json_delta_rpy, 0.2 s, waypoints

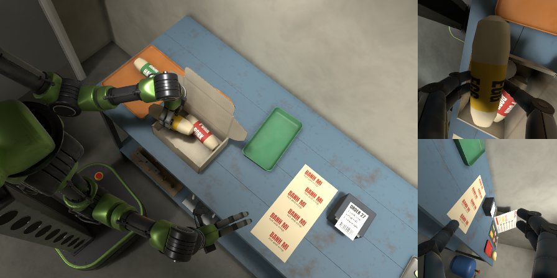R 373 -574 1040, 89 -31 -34, 33 -11 94, 100, tips 0 -59 146, 12 58 146, -12 58 146. L 475 -135 975, -23 -8 -97, 92 31 -24, 49, tips 0 33 145, 12 -33 147, -12 -33 147. Base. Camera 140 -578 2071, 32 24 -92, 74 -67 8

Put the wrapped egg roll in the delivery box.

{"right": {"thumb": {"thumb_x": 0.0, "thumb_y": -0.8, "thumb_z": -0.1}, "index": {"index_x": 0.0, "index_y": 0.1, "index_z": -0.1}, "middle": {"middle_x": 0.0, "middle_y": 0.2, "middle_z": -0.1}}, "left": {"position": {"x": 6.0, "y": -60.9, "z": -0.3}, "rotation": {"roll": -0.5, "pitch": 0.5, "yaw": 2.0}, "grip": 0.27, "thumb": {"thumb_x": 0.0, "thumb_y": -13.7, "thumb_z": -2.9}, "index": {"index_x": 0.0, "index_y": 11.8, "index_z": -2.0}, "middle": {"middle_x": 0.0, "middle_y": 11.0, "middle_z": -1.8}}}
